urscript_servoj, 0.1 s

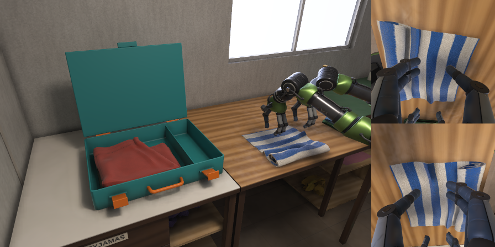R joints -32 42 66 -29 -81 -133, 671 85 94, 0 0 -100, -95 30 0, 50, tips 0 -34 146, 12 33 147, -12 34 147. L joints 5 35 79 14 -76 159, 722 246 95, 0 0 -100, 95 -30 0, 50, tips 0 34 146, 12 -33 147, -12 -33 146. Torso joints 554. Base. Camera 245 1156 620, 68 -58 -46, -65 -76 -1
servoj([-0.5560, 0.7377, 1.1558, -0.5130, -1.4153, -2.3258]) # right
rq_move(153) # right
set_thumb([0.000, -0.034, 0.146]) # right
set_index([0.012, 0.033, 0.147]) # right
set_middle([-0.012, 0.034, 0.147]) # right
servoj([0.0795, 0.6175, 1.3735, 0.2500, -1.3339, 2.7823]) # left
rq_move(153) # left
set_thumb([0.000, 0.034, 0.146]) # left
set_index([0.012, -0.033, 0.147]) # left
set_middle([-0.012, -0.033, 0.146]) # left
set_torso([0.554])
set_base([0.000, 0.000, 0.0000])

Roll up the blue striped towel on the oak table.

servoj([-0.5527, 0.7465, 1.1341, -0.5107, -1.4056, -2.3230]) # right
rq_move(154) # right
set_thumb([0.000, -0.034, 0.145]) # right
set_middle([-0.012, 0.033, 0.147]) # right
servoj([0.0791, 0.6259, 1.3525, 0.2502, -1.3252, 2.7801]) # left
rq_move(152) # left
set_thumb([0.000, 0.035, 0.146]) # left
set_middle([-0.012, -0.034, 0.146]) # left
set_base([0.028, 0.000, 0.0001])
